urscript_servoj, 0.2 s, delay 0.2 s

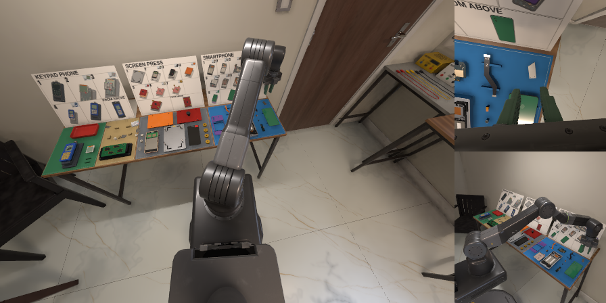R joints 20 72 32 0 76 -43, 726 -314 884, 0 0 -100, 39 -92 0, 28. Torso joints 488. Base. Camera -98 -5 1514, 52 -3 -85, -6 -100 0
servoj([0.3511, 1.2627, 0.5571, -0.0004, 1.3209, -0.7513])
rq_move(189)
set_torso([0.488])
set_base([0.000, 0.000, 0.0000])

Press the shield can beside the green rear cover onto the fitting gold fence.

servoj([0.3508, 1.3433, 0.5110, 0.0002, 1.2878, -0.7599])
